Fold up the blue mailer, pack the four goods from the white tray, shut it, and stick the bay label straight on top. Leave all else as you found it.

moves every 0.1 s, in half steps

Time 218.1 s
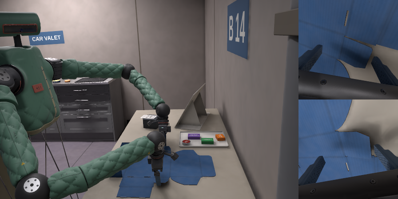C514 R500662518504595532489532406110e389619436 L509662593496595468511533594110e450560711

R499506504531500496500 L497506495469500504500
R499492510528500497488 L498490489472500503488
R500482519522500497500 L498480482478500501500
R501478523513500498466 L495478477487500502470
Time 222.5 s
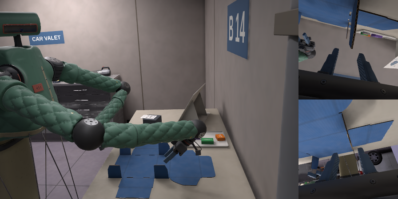C514 R508645524430571508488500401042e435580462 L455646593597522488512500599042e438592712

hold
hold
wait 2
R497496497
R495494496 L497496497
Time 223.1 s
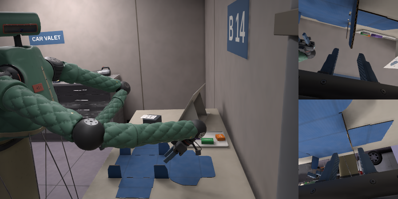C514 R508645524430571508488500401042e435580462 L455646594597522488512500599042e438592712

hold
L497496497
hold
hold
R489518501500500500494e509500518 L497518497500500500494
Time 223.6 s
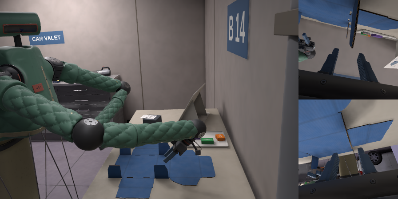C514 R507645524430571508488500401042e435580462 L455646593597522488512500599042e438592712

R481540500500500500488e509498516 L496538494500500500488
R478550501e509496518 L496548494
R481548500500500500490e510498520 L497548495500500500492
R480550502e507510523 L496550494
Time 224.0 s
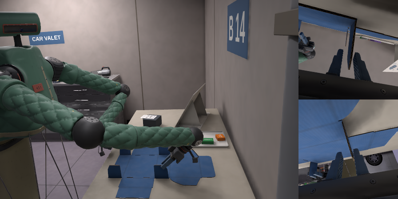C514 R504656524430570508488500401024e435578461 L455657592597523488512500599024e437597710

R480548502e501524522 L495546496
R487528502 L497526497
hold
R498496499501500498500
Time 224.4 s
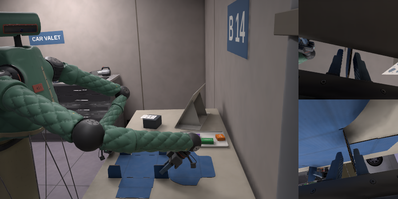C514 R502661525430570508488500401024e434581462 L454662592597523488512500599024e436600708

R496496499501500498476 L498498499500500500476
L498498499
hold
hold
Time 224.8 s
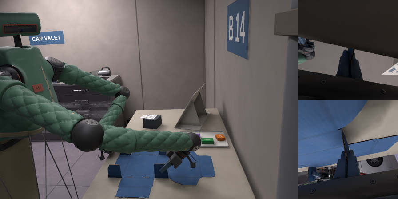C514 R502661525430571508488500401002e434581461 L454662592597523488512500599002e436600708

R498498499501500498500 L498496499501500503500
R494494498498500487500 L503494499503500516500
R490490499496500475500 L507494498505500529500
R486490497496500467500 L509494497504500537500
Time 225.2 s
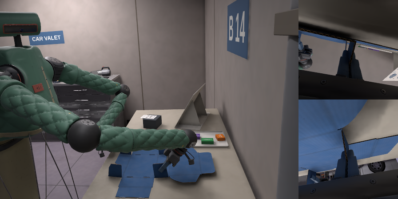C514 R500660525439579507488500401002e432579456 L456662592592536488513500599002e437597710

R485490499496500467500 L509494497504498539500
R485490499496500467500e482482460 L511494498504498537500e516458510
R485490501496498467500e481482462 L511496498506498538500
R485492501496498467500e479486463 L513496498506500540500
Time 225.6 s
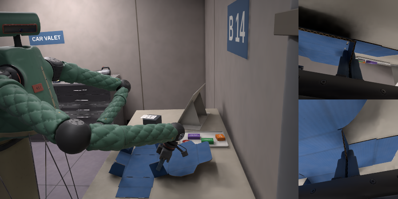C514 R498659525457590505488500401002e427575445 L458661591581558490512500599002e439589713

R483492501498498468500e478490465 L511498498506498540500
R483492501496498467500 L513498498504498537500
R483494501496498467500 L513500498504498537500
R483494501498498470500 L513500500506498538500
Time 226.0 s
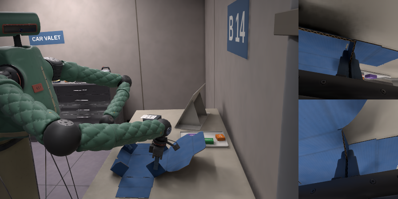C514 R495658525483599502488500401002e421572436 L461661591558581492512500599002e441581715

R483496501496498467500 L513502498506500540500
R483496501496498469500 L511504498506498538500
R482498502496498469500 L511504498506498538500
R482500502496498469500 L511506499504498537500
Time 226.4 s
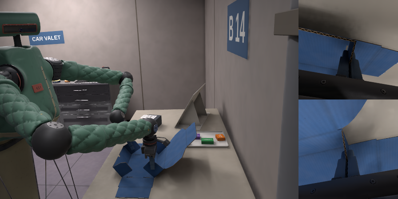C514 R492658526507600499488500401002e415571429 L464662591533594496512500599002e444574714

R480500502496498467500e481502481 L511508499504500537500
R481500500496498469500 L511508499504500537500
R483502501496500469500 L511510499506500538500
R485504501496500469500 L511512499504498537500
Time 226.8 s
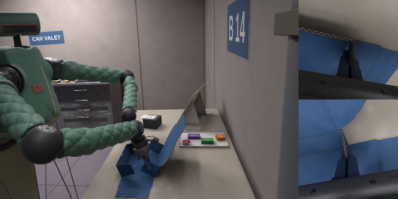C514 R489658526527596497487500401002e410571424 L466663590508600499512500599002e447571711

R485504501496498469500 L509512499505500535500
R485504501496498467500 L508512501504500537500
R485506501496498467500 L508512501504500533500
R485508501494500466500 L504510499502500520500
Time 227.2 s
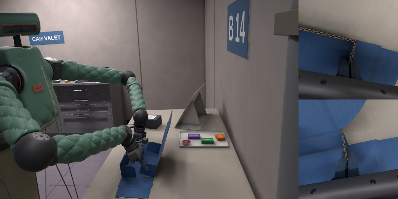C514 R486659526549587494488500401002e405575421 L467665590481598502512500599002e450572706

R484510503495500465500
R489512502496498467500
R491514503496498469500
R496510501498500480500
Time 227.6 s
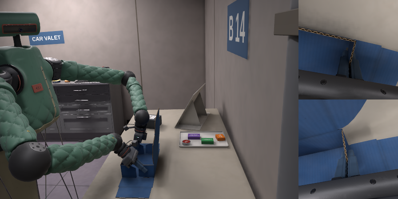C514 R484661527569571492488500401002e400583420 L468665590478598503512500599002e450572705

hold
R500506500499500496500
L499504502500500500500
L500498500
hold
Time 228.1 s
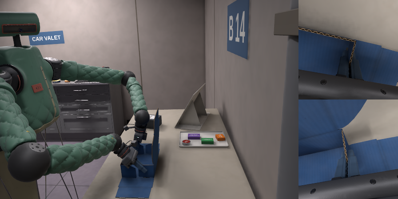C514 R484661526570571492488500401002e400583420 L468665590478597503512500599002e450572705

hold
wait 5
L497498501500500500510
L497498501500500500509
L497502501
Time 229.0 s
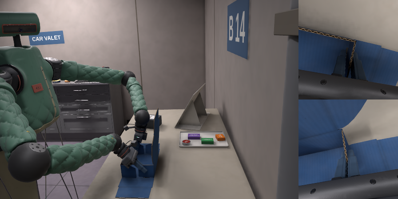C514 R484661526570571492488500401002e400583420 L468665590477597503512500599012e450573705

L497502501
L497500501500500500511
hold
hold
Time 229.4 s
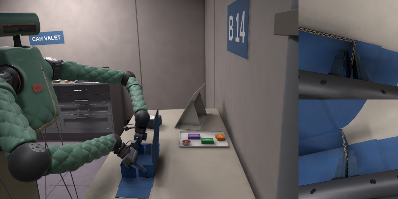C514 R483661526570571492488500401002e400583420 L468666590477597503512500599022e450573705

L498496499
hold
L496468501498500493500
L489426501497500484500
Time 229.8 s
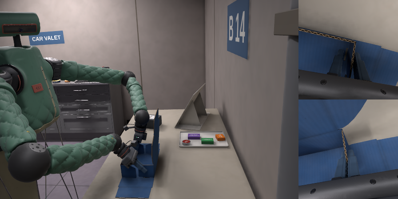C514 R483661526570571492488500401002e400583420 L467663590479598502512500599022e450572706

L491404508494500479500
L496406518489498477492e479458550
L514438541481494481500e459468573
L535474565474492483487
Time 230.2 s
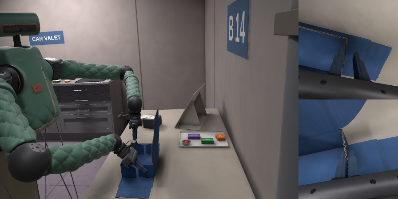C514 R484661526570571492488500401002e400583420 L468646594494600494510507599022e445563718

R500506500501500496500 L550496582472490484500
R501506498506500496500 L553502587469490485492
R499504497508500494500 L552504583471490486500
R499504496510500495500 L555506582471488486500
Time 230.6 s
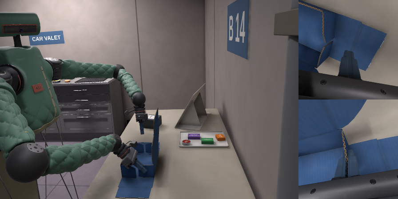C514 R483661526570571494488503401002e398583419 L479646612506596473505527596000e426562739

R499506496510500495500 L551514574471490486500e430498559
R499506496510500495500 L550528572470492488500e440502545
R499506496508500494500 L548542565472492490500
L542554556475494492500
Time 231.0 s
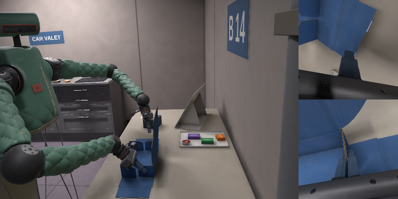C514 R483661526571571498488510401002e396584417 L490652627516587454502547588000e412563750

L528562535481496494500
L513572511484496497500
L502558482
L494530456496500499500
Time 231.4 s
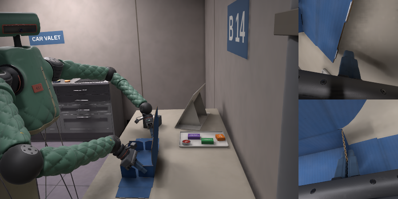C514 R483661526571571498488510401002e395584417 L494666631519581444501556583000e410569750

R500506500499500496500 L491498451
R500506500495500496500 L493476466e522498484
R501506504491500497500 L493456470503500497500
R500506506492500497500 L493444458507502492500
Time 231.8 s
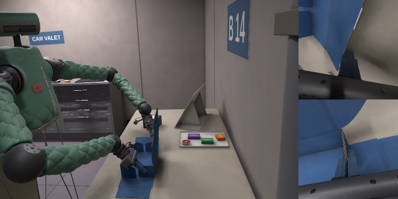C514 R483661526570571495488504401002e397583418 L493663623520581444502556583000e413569748

R501506504493500496500 L493436447515504488500
R501506504492500497500 L492428442520504484500
R501506503495500496500 L488432435527504482500
L489436431532502481500
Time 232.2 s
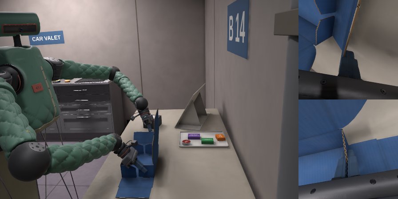C514 R484661526569571491487500401002e400583420 L492650612528585455510544589000e419567744

L489446427534500482500
R500506500 L488458422534500482518
L489472431532500481500
L491484444531500483540e570506422
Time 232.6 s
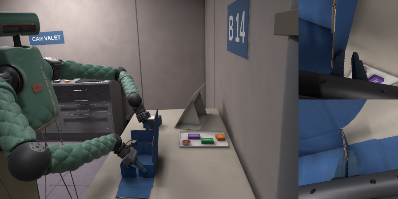C514 R484661526570571491487500401002e400584420 L490641599537589474513523597016e434567730

L493488464529498484500e560500429
L495492477525496489533
L496498482517496493500
L496506482509498497513
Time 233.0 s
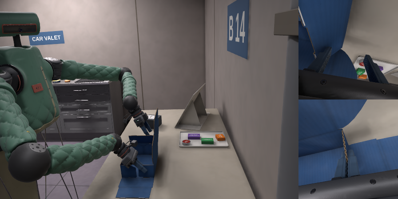C514 R484661527570571491488500401002e400584420 L489640592546588493512501599072e443567718

L495516477
L493526470
L493532470
L494536473497500501497
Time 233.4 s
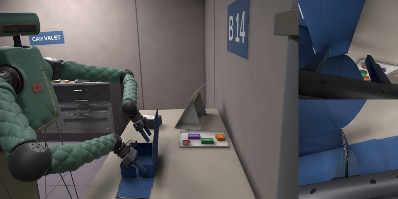C514 R484661527570571491488500401002e400584420 L489645587547588495512499599079e447571712

L494538479
L496536488500502500487
L497538495
L497542501500500500484
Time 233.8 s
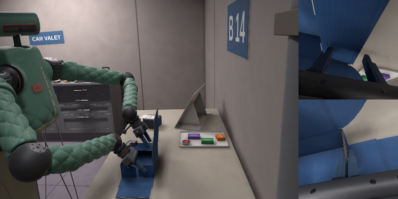C514 R484661527570571491488500401002e400584420 L488652584547588494512500599066e447576709

L498542506
L501542511500500500492
L499542508
L499540504502500501488
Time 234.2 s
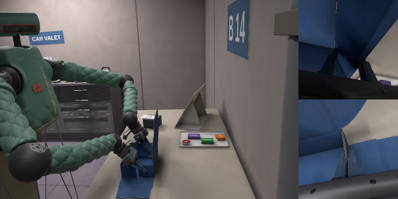C514 R484661527570571491488500401002e400584420 L488661584547588494512501599042e446580709

L499528502
L497512501500500500490
L498500506
L499498508500500500490
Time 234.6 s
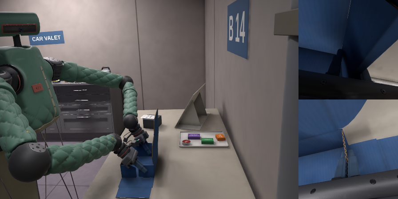C514 R484661527570571491488500401002e400584420 L488665585547588493512501599025e445582709

L499498510503500499490
L499500510504500499490
L499500510
hold
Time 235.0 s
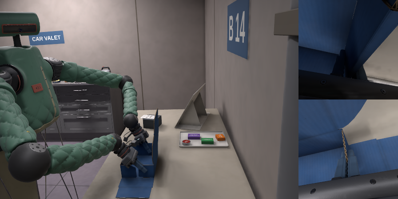C514 R484661527570571491488500401002e400584420 L489665586546588493512502599015e444581710

L498500506504502499493
L499500504503502499493
L498500499502502501495
L498500499500502500495
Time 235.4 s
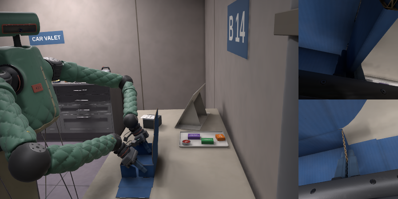C514 R484661527570571491488500401002e400584420 L489665587547588495512500599009e445581710

L498500499500502500497
L498502499
L498504499
L498510499
L498516499
L498524499
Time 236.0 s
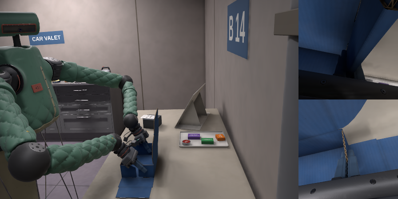C514 R484661527570571491488500401002e400584420 L489665587547588495512500599009e445581710

L498530499
L498530499498502499507
hold
hold
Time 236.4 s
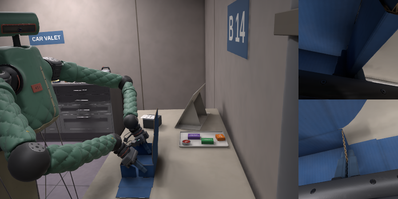C514 R484661527570571491488500401002e400584421 L488666587546589495511500599010e445582709

hold
R501506503497508497500 L498508499499502497490
R501506504497514497510 L494498498499500497500e504498495
R501502504497512495509 L494496498
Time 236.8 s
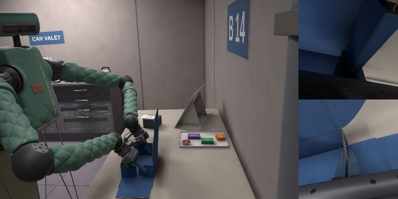C514 R484661527569571487482499402002e401585422 L488666587546589495511500599009e445581709

R499500502497504495520
R500496500
R498486499
R492450497
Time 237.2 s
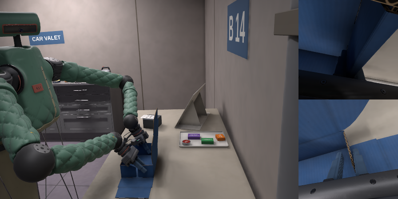C514 R484659527570570486481499402022e402585423 L488666587546589495511500599009e445581709

R482416492503498499493
R456422473508490503500
R432450450511482504487
R422472438515478505500
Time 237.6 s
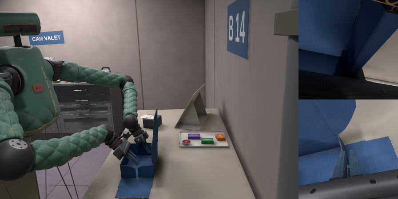C514 R476646521569572494488503401008e392576411 L488666587546589495511500599009e445581709

R426478439517478506500
R450486460511484504500
hold
R499500504
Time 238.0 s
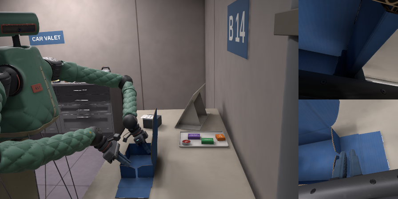C514 R465643513568573507499511401008e375570400 L488666587546588495511500599009e445581710

hold
hold
hold
R497498501
